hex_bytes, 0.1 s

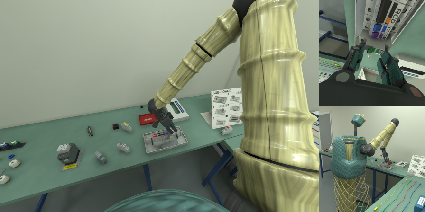R 82 555 465, 44 89 12, -27 1 96, 43. Base. Camera 675, 0 62 78, 100 0 0

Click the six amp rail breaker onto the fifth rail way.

83C800881800800800B35800800800
